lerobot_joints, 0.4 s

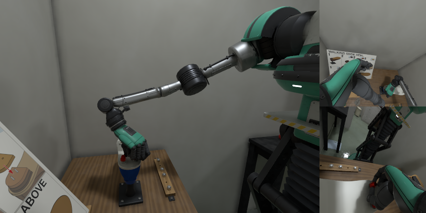R joints 57 19 -49 33 73 -106 -140, 478 -242 168, 0 -1 -100, -84 55 0, 6, tips 18 31 106, 18 61 107, 6 44 74, -10 40 65, -21 39 59. L joints 71 18 -25 100 57 -106 85, 498 31 646, -4 -73 -68, -93 -22 29, 96, tips 15 12 123, 21 -106 124, 4 -106 125, -13 -107 122, -28 -104 102. Torso joints 428. Base. Camera 514 262 494, -23 -94 -24, -97 23 2
{"right_j1.pos": 56.7, "right_j2.pos": 19.5, "right_j3.pos": -49.4, "right_j4.pos": 32.8, "right_j5.pos": 73.4, "right_j6.pos": -106.3, "right_j7.pos": -139.7, "right_grip.pos": 7, "right_thumb_x.pos": 17.6, "right_thumb_y.pos": 31.4, "right_thumb_z.pos": 105.8, "right_index_x.pos": 18.2, "right_index_y.pos": 61.3, "right_index_z.pos": 107.4, "right_middle_x.pos": 6.5, "right_middle_y.pos": 43.9, "right_middle_z.pos": 73.6, "right_ring_x.pos": -10.3, "right_ring_y.pos": 40.0, "right_ring_z.pos": 65.2, "right_little_x.pos": -21.3, "right_little_y.pos": 39.2, "right_little_z.pos": 59.4, "left_j1.pos": 70.6, "left_j2.pos": 17.9, "left_j3.pos": -25.0, "left_j4.pos": 99.6, "left_j5.pos": 56.7, "left_j6.pos": -105.5, "left_j7.pos": 85.4, "left_grip.pos": 100, "left_thumb_x.pos": 15.0, "left_thumb_y.pos": 12.0, "left_thumb_z.pos": 123.1, "left_index_x.pos": 21.1, "left_index_y.pos": -105.6, "left_index_z.pos": 124.2, "left_middle_x.pos": 3.9, "left_middle_y.pos": -106.2, "left_middle_z.pos": 125.3, "left_ring_x.pos": -12.6, "left_ring_y.pos": -106.9, "left_ring_z.pos": 121.5, "left_little_x.pos": -28.1, "left_little_y.pos": -104.4, "left_little_z.pos": 102.2, "t1.pos": 428.2, "forward.pos": 0.0, "left.pos": 0.0, "turn_left.pos": 0.0}

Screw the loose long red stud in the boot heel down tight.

{"right_j1.pos": 41.2, "right_j2.pos": 31.4, "right_j3.pos": -35.2, "right_j4.pos": 56.9, "right_j5.pos": 80.3, "right_j6.pos": -91.1, "right_j7.pos": -99.7, "right_grip.pos": 0, "right_thumb_x.pos": 17.9, "right_thumb_y.pos": 38.5, "right_thumb_z.pos": 103.2, "right_index_x.pos": 19.1, "right_index_y.pos": 53.1, "right_index_z.pos": 104.1, "right_middle_x.pos": 6.5, "right_middle_y.pos": 44.0, "right_middle_z.pos": 68.4, "right_ring_x.pos": -10.2, "right_ring_y.pos": 39.9, "right_ring_z.pos": 61.0, "right_little_x.pos": -20.1, "right_little_y.pos": 39.3, "right_little_z.pos": 54.5, "left_j1.pos": 70.6, "left_j2.pos": 17.9, "left_j3.pos": -25.0, "left_j4.pos": 99.6, "left_j5.pos": 56.7, "left_j6.pos": -105.5, "left_j7.pos": 85.3, "left_grip.pos": 100, "left_thumb_x.pos": 15.0, "left_thumb_y.pos": 12.0, "left_thumb_z.pos": 123.1, "left_index_x.pos": 21.1, "left_index_y.pos": -105.6, "left_index_z.pos": 124.2, "left_middle_x.pos": 3.9, "left_middle_y.pos": -106.2, "left_middle_z.pos": 125.3, "left_ring_x.pos": -12.6, "left_ring_y.pos": -106.9, "left_ring_z.pos": 121.5, "left_little_x.pos": -28.1, "left_little_y.pos": -104.4, "left_little_z.pos": 102.2, "t1.pos": 428.2, "forward.pos": 0.0, "left.pos": 0.0, "turn_left.pos": 0.0}
